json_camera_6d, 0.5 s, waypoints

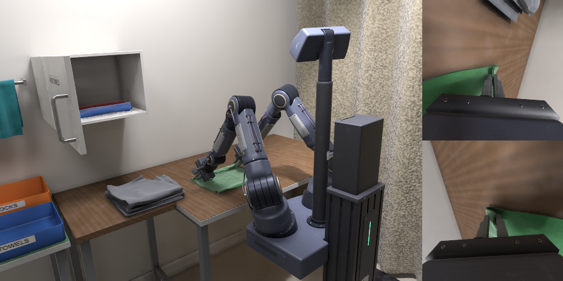R 139 127 1778, -35 58 73, 47 79 -40, 15. L -68 186 1655, -41 47 78, -43 -85 30, 3. Base. Camera 665, -6 -96 -28
{"right": {"position": [0.139, 0.127, 1.778], "rotation": [0.808, -0.205, 0.552, 0.472, 0.786, -0.399], "gripper": 0.015}, "left": {"position": [-0.068, 0.186, 1.655], "rotation": [-0.807, 0.211, -0.551, -0.426, -0.855, 0.296], "gripper": 0.003}, "base": [0.000, 0.000, 0.000]}

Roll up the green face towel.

{"right": {"position": [0.129, 0.101, 1.774], "rotation": [0.808, -0.206, 0.551, 0.558, 0.567, -0.606], "gripper": 0.037}, "left": {"position": [-0.067, 0.186, 1.655], "rotation": [-0.807, 0.211, -0.552, -0.426, -0.855, 0.296], "gripper": 0.000}, "base": [0.000, 0.000, 0.000]}
